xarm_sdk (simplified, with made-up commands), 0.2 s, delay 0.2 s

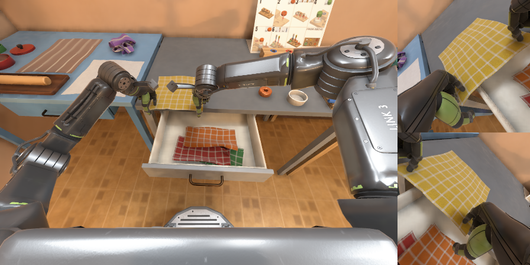R 537 4 858, -9 0 -100, 99 11 -9, 30, tips 15 17 125, 15 79 125, 6 43 74, -10 40 66, -21 39 60. L 549 203 858, -9 -1 -100, -98 19 9, 30, tips 15 -16 124, 15 -78 126, 6 -44 74, -10 -41 66, -21 -39 60. Base. Head 0 54. Camera 96 1 1308, 58 0 -82, 0 -100 0
right.set_servo_cartesian([537.2, 3.7, 857.7, -174.7, -0.6, 96.5])
right.set_gripper_position(263)
right.move_thumb(14.8, 16.5, 124.6)
right.move_index(14.8, 79.1, 125.4)
right.move_middle(6.4, 43.4, 74.4)
right.move_ring(-10.1, 40.3, 66.2)
right.move_little(-21.5, 39.3, 59.8)
left.set_servo_cartesian([548.5, 202.6, 858.0, 174.9, -1.5, -100.9])
left.set_gripper_position(264)
left.move_thumb(15.1, -15.9, 123.9)
left.move_index(14.8, -78.0, 125.6)
left.move_middle(6.3, -43.6, 73.9)
left.move_ring(-9.7, -40.6, 65.6)
left.move_little(-21.3, -39.0, 59.9)
base.move(0.0, 0.0, 0.0)
head.move(-0.1, 54.5)

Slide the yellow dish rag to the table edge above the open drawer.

right.set_servo_cartesian([533.0, 3.3, 855.7, -174.3, -0.5, 96.6])
right.set_gripper_position(242)
right.move_thumb(14.5, 16.5, 124.1)
right.move_index(14.8, 74.2, 125.4)
right.move_middle(6.4, 43.4, 74.6)
right.move_ring(-10.2, 39.7, 66.1)
right.move_little(-21.2, 39.4, 59.8)
left.set_servo_cartesian([543.8, 202.9, 855.8, 174.4, -1.5, -100.9])
left.set_gripper_position(247)
left.move_thumb(15.2, -15.9, 123.9)
left.move_index(14.8, -73.0, 125.6)
left.move_ring(-9.8, -40.7, 66.0)
left.move_little(-20.9, -38.4, 59.4)
base.move(-0.1, 0.0, 0.0)
head.move(0.0, 54.4)
